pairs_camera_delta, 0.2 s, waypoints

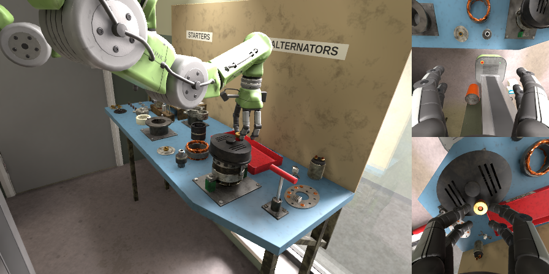R 126 -14 760, -4 90 43, -19 -43 88, 31, tips 19 -24 147, 18 23 147, -18 23 147, -18 -23 147. L -179 -144 748, -4 90 43, 58 37 -72, 126, tips 18 74 147, 18 -74 147, -18 -74 147, -18 74 147. Base. Camera 500, 4 -90 -43

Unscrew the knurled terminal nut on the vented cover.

R: position x=-1 y=+4 z=-8 rotation rx=-1.2 ry=+26.6 rz=+12.8 thumb thumb_x=+0 thumb_y=+0 thumb_z=+0 index index_x=+0 index_y=+0 index_z=+0 middle middle_x=+0 middle_y=+0 middle_z=+0 ring ring_x=+0 ring_y=+0 ring_z=+0 | L: position x=+0 y=+0 z=+0 | base forward=+0 left=+0 turn_left=+0.0
